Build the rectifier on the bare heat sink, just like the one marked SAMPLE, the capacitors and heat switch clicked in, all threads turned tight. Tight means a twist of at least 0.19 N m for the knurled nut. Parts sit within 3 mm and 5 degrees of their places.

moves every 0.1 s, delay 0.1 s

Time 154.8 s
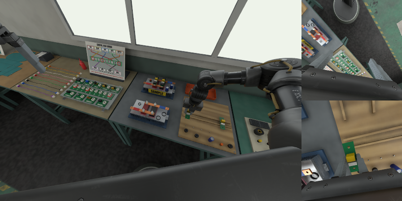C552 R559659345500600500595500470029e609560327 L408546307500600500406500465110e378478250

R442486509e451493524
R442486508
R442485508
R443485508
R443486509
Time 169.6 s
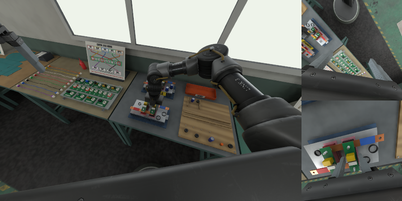C552 R505652351500600500595500469039e558555340 L408546307500600500406500465110e378478250

R506473497
R515479491
R527490485
R538504479
R544513477500500500497
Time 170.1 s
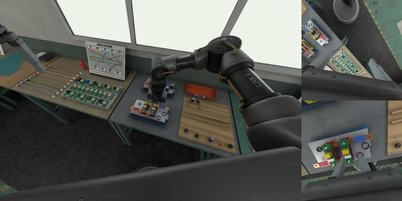C552 R512643347500600500595500469039e569550340 L408546307500600500406500465110e379478250

R546519475
R544521475e540512493
R544522475e540513491
R544523475e540514489
R544523475
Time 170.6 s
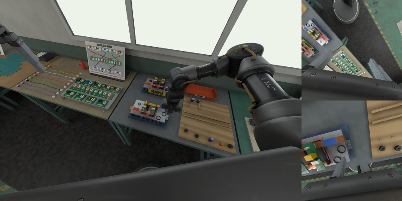C552 R534653335500600500595500469036e590557336 L408546307500600500406500465110e378478250

R544523476
R544524475
R541523477
R533521481
R525519486
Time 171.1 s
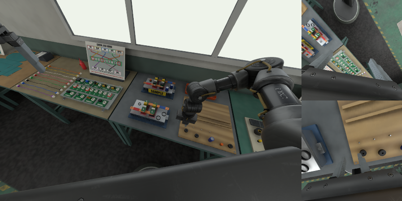C552 R555665323500600500595500469036e609565327 L408546307500600500406500465110e378478250

R515515492
R508511496
hold
hold
hold
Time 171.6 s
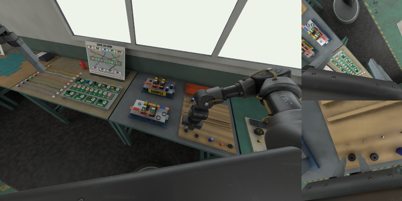C552 R561671320500600500595500469036e613568324 L408546307500600500406500465110e378478250

R500503500
R500507500
R500509500
R500508500
R500505500
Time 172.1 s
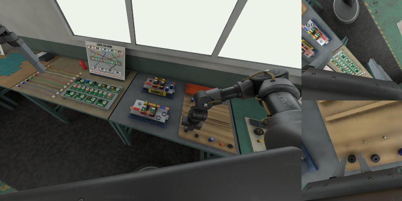C552 R561674320500600500595500469036e612571323 L408546307500600500406500465110e378478250

R500503500
hold
hold
R500500500500499500464
hold
hold
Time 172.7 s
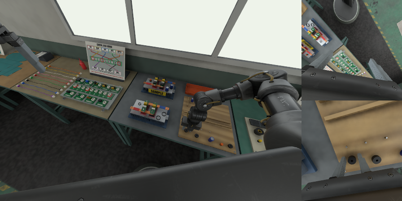C552 R561675320500600500595500469028e612571323 L408546307500600500406500465110e378478250

hold
R499499500
R498494500
R496487502500499500500e496489505
R487478509500497500500e489482511
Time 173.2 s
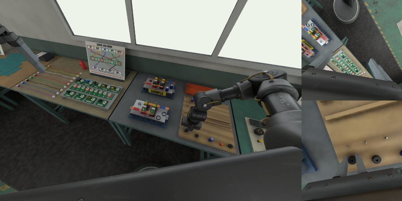C552 R561673320500600500595500470024e612569324 L408546307500600500406500465110e378478250

R476472516500494500500e477478517
R465471523500491500500
R459473527500489500500
R457475529500488500500
R456476529500487500500
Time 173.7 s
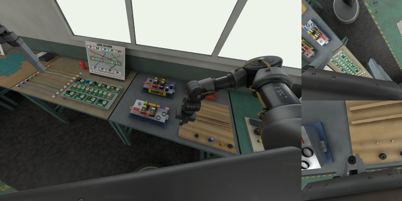C552 R546660330500600500599500483024e597559333 L408546307500600500406500465110e378478250

R455477529500487500500
R455478530500487500500
R454478530500488500500
R455478529500488500500
R455478529501488500500e454482505
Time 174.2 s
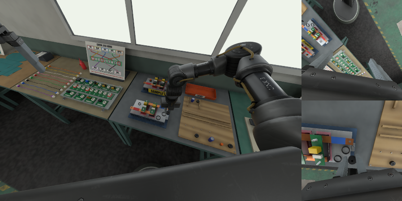C552 R524649344500600500600500505024e575551339 L408546307500600500406500465110e378478250

R455478530501487500500e453480503
R455478530501487500500
R456481530500488500500
R457487529500489500500
R462497525501490500500
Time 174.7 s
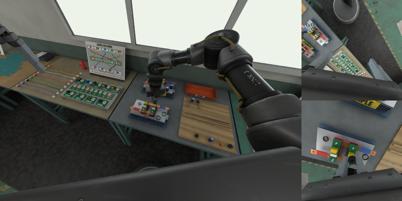C552 R501639360500600500596500526024e550544339 L408546307500600500406500465110e378478250

R474510517501492501500
R486520510
R496521504
R499516501501500500500
R501509500
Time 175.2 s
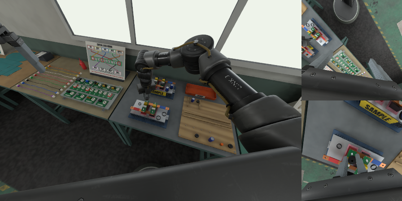C552 R492645366500600500594500535024e540550337 L408546307500600500406500465110e378478250

hold
R500500500500500500500
hold
hold
hold
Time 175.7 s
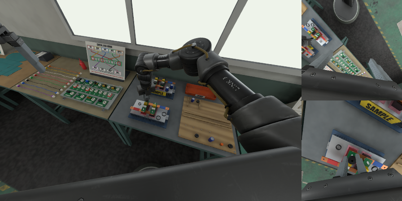C552 R492646366500600500594500535024e540551337 L408546307500600500406500465110e378478250

R500500500
R499502500
R499504500
R500505500
R500505500
R500506500
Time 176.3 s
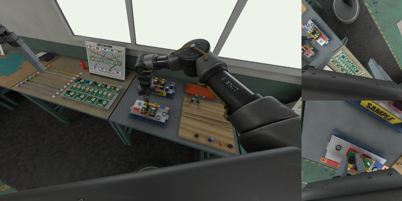C552 R492648366500600501594500535024e539552337 L408546307500600500406500465110e378478250

R500506500
R500504500
hold
hold
R501500500500524500500
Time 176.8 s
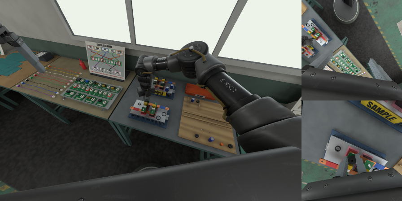C552 R491650366500600500594500535024e539553337 L408546307500600500406500465110e378478250

R502500500500549500500
R503500500500564500500
R503500499499565500500e505508500
R503500498500566501500e505501502
R502500498500561500500e504498500
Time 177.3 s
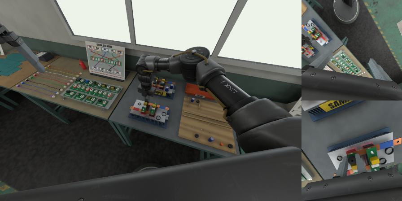C552 R493650366500600500581500442024e541557337 L408546307500600500406500465110e378478250

R501500498500541500500
R500500499500512500510
R499500501499478500506
R498500501500452500500e493486500
R497500502500438500500
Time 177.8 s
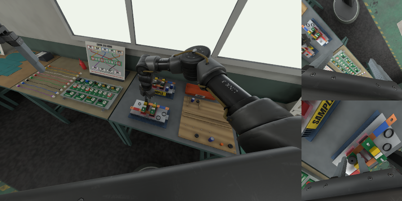C552 R493650366500600500578500438030e540555337 L408546307500600500406500465110e378478250

R497499501500435500500
R497499500500436500500
R497499500500439500500
R498500500500460500500
R500500500500487500487
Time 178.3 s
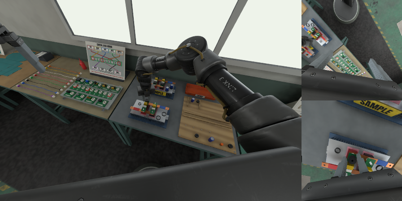C552 R491650366501600500594499533030e536549336 L408546307500600500406500465110e378478250

R502500500500522501500
R503500500500548501500
R503500499500563500500
R503500499500566500500e508514502
R503500498500566500500
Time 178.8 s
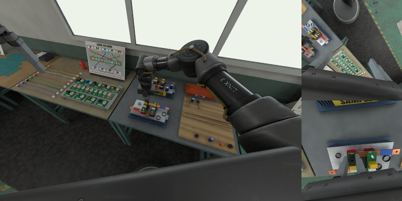C552 R492650366500600500592500461022e539554337 L408546307500600500406500465110e378478250

R502500498500561500500
R501500498500540500500
R500500499500513501510
R499500501500478501507
R498500501500452500500
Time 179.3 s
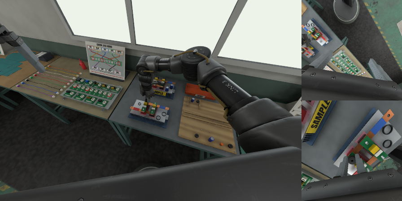C552 R493650366500600500565500424024e542557337 L408546307500600500406500465110e378478250

R497500501500439500500e490484499
R496500501500435500500
R497500501500435500500
R498500500500440500500
R498499500500460500500
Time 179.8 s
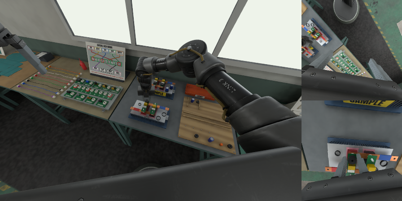C552 R492651366500600500598500521029e537551336 L408547307500600500406500465110e378479251

R499499500500487500488
R501500500500522500500
R503500500500549500500
R503500499500563501500
R503500499500566501500e512512503
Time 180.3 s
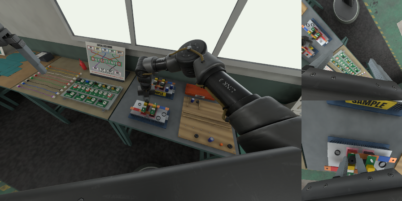C552 R492651366500600500598500482024e539554337 L408547307500600500406500465110e378479250

R503500498500565500500
R502500498500561500500
R501500498500541500500
R500500499500513500510
R499500501500479500506
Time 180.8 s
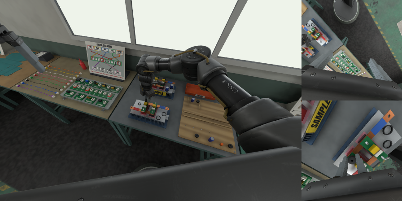C552 R493650366500600500557500418024e542557337 L408546307500600500406500465110e378478250

R498500501500452500500
R497500501500439500500
R497500501500435500500
R497500501500435500500e489482498
R497499500500440500500
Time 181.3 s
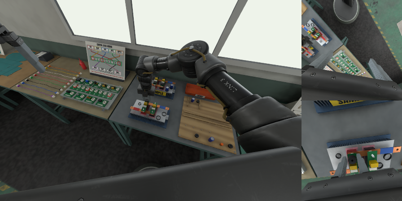C552 R492650366500600500600500501030e538551337 L408546307500600500406500465110e378478250

R498499499500460500500
R499500499500487500487
R502500501500522500500
R503500501500548501500
R504500501500563501500
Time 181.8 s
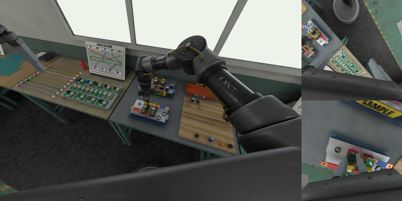C552 R492650366500600500600500505023e538550337 L408546307500600500406500465110e378478250

R503500499500566500500
R503500498500565500500
R502500498500561500500
R501500499500540500500
R500500499500513500510
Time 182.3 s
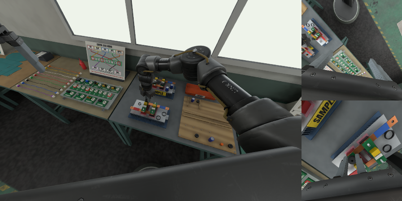C552 R493650366500600500558500418022e542558337 L408546307500600500406500465110e378478250

R499500501500479500507e495491500
R498500502500452500500
R497500502500438500500
R497500500500435500500
R497500499500435500500
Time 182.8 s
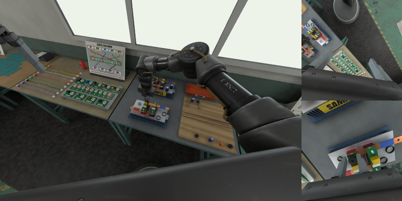C552 R492650366500600500598500478029e539553337 L408546307500600500406500465110e378478250

R498499500500439500500
R498500500500460500500
R499500500500488500488
R501500500500522500500
R503500500500548501500
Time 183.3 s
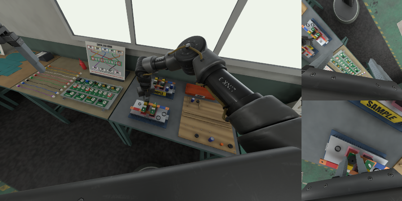C552 R492650366501600500597499524024e537550336 L408546307500600500406500465110e378478250

R503500500500562501500e510513504
R503500499500566500500
R503500498500566500500
R502500498500562500500
R501500498500540500500
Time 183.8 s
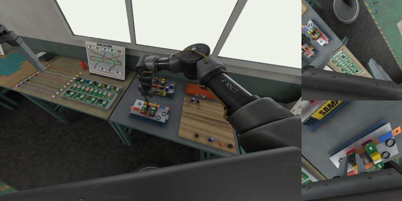C552 R493650366501600500567500426024e541557337 L408546307500600500406500465110e378478250

R500500499500513501510
R499500501500479500506
R498500502500452500500e493486499
R497500501500438500500
R497500501500435500500
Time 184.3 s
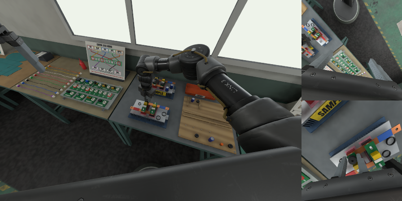C552 R493650366500600500590500457030e540554337 L408546307500600500406500465110e378478250

R497500500500436500500
R498499500500440500500
R499499499500461500500
R499499500500483500500
hold
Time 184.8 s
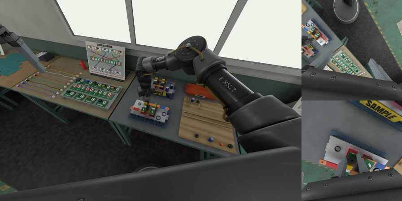C552 R491650366500600500594500535030e536549336 L408546307500600500406500465110e378478250

hold
hold
R502500500500526500487
R503500500500550500500
R504501499500564500500
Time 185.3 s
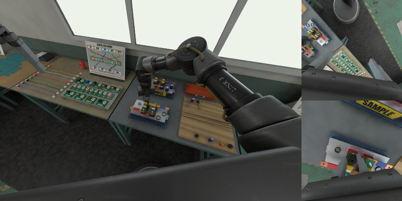C552 R492650366500600500600500504023e538551337 L408546307500600500406500465110e378478250

R503501499500565500500e507513502
R502501498500565500500
R502501498500561500500
R501501498500540500500
R500501499500512500510
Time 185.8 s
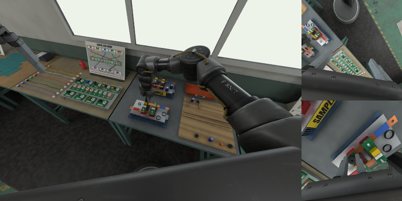C552 R493650366500600500558500418022e541558337 L408546307500600500406500465110e378478250

R499501501500478500507
R498501502500452500500
R497500502500438500500
R496499501500435500500
R496499500500435500500e489481498
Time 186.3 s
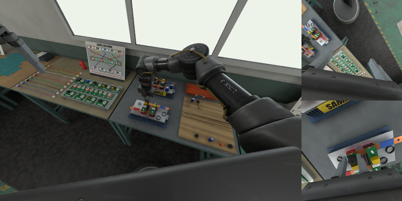C552 R492650366501600500598500478029e539553337 L408546307500600500406500465110e378478250

R497500499500440500500
R499499499500460500500
R500499500500487501488
R502500501500522501500
R503500501500548500500
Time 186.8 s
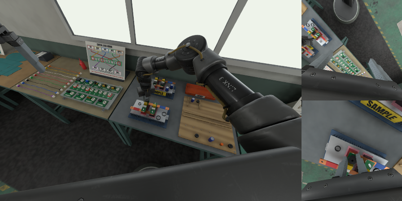C552 R492650366500600500597500524024e537549337 L408546307500600500406500465110e378478250

R503500500500562500500
R503500500500565500500
R503500499500566500500
R502500498500561500500
R501500499500540500500
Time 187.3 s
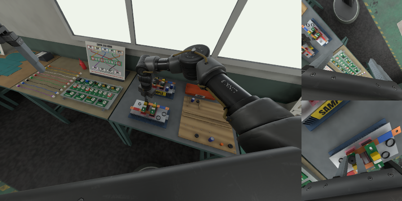C552 R493650366501600500567500426024e541557337 L408546307500600500406500465110e378478250

R500500500500513501510
R499500501500479501506e498492501
R498500502500452500500
R497500502500438500500
R497500501500435500500
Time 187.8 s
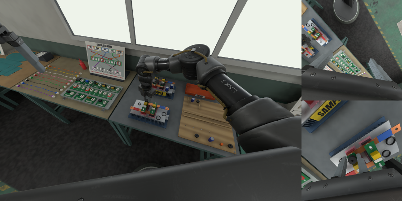C552 R493650366500600500590500457030e540554337 L408546307500600500406500465110e378478250

R497500500500435500500
R498500499500439500500
R499500499500460500500
R499499500500487500487
R501500500500522500500
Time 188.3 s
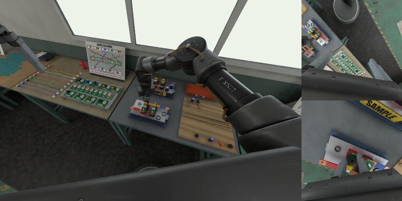C552 R491650366500600500594500534025e536550336 L408546307500600500406500465110e378478250

R503500500500548500500e507508502
R503500500500562501500
R503500499500565500500
R503501498500565500500
R502501498500562500500
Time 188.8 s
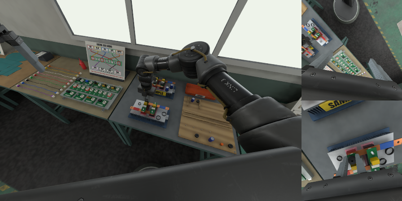C552 R493650366500600500581500442022e540555337 L408546307500600500406500465110e378478250

R501501498500541500500
R500501499500513500510
R499501501500478500507
R497501501500452500500
R497501501500437500500e491484499
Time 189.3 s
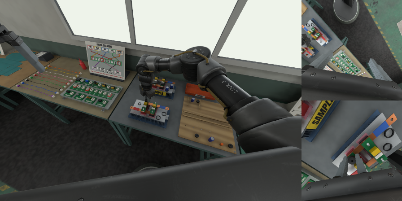C552 R493650366500600500578500438029e541556337 L408546307500600500406500465110e378478250

R497499501500435500500
R497499501500434500500
R497499500500439500500
R499500499500460500500
R500499500500488500488
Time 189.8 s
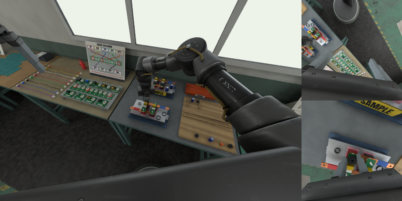C552 R491650366500600500594500533029e536549336 L408546307500600500406500465110e378478250

R502500500500522500500
R503500501500548501500
R503500500500562501500e510512504
R503500500500566500500
R503500499500565500500
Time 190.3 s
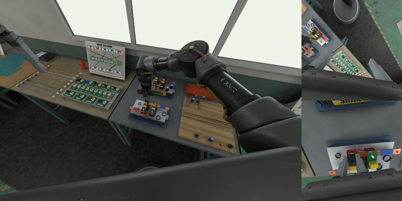C552 R492650366500600500592500461024e539554337 L408546307500600500406500465110e378478250

R502500498500561500500
R501500499500540500500
R500500500500513500510
R499500501500479500506
R498500502500452500500
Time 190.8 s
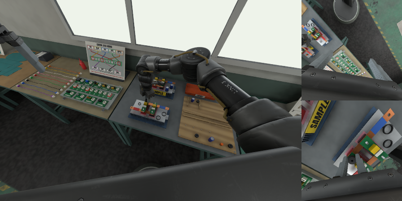C552 R493650366500600500565500424034e541558337 L408546307500600500406500465110e378478250

R497500502500438500500
R497500501500435500500e491484498
R497500500500435500500
R498500499500439500500
R499500499500460500500
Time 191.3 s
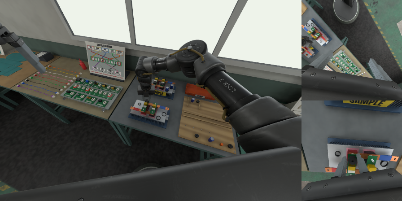C552 R492651366500600500598500521030e537551336 L408546307500600500406500465110e378478251

R500499500500488500487
R501500500500522500500
R502500500500548501500
R503500500500562501500e511512502
R503500499500566500500
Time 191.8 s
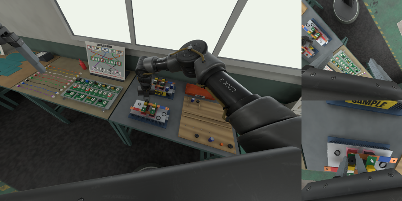C552 R492650366500600500599500483023e539553337 L408546307500600500406500465110e378478250

R503500498500566500500
R502500498500560500500
R501500498500539500500
R500500499500513500510
R499500501500479500507
